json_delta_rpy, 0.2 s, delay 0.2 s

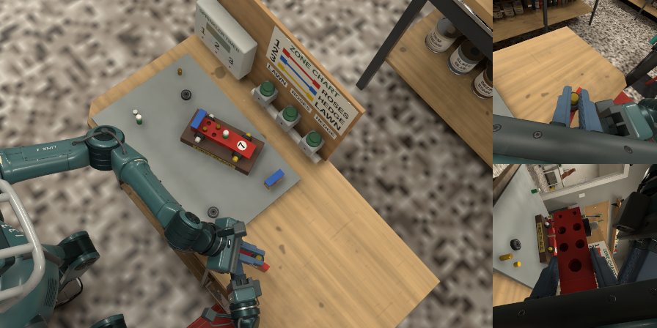R 514 -142 174, 28 96 1, 1 -1 100, 44. L 549 -186 223, 64 -50 -58, -61 -79 0, 12. Base. Camera 299 -289 1420, 26 24 -94, 88 -46 12

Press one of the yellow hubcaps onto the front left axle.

{"right": {"grip": 0.31}, "left": {"position": {"x": 0.0, "y": -0.1, "z": 0.4}, "grip": 0.25}}
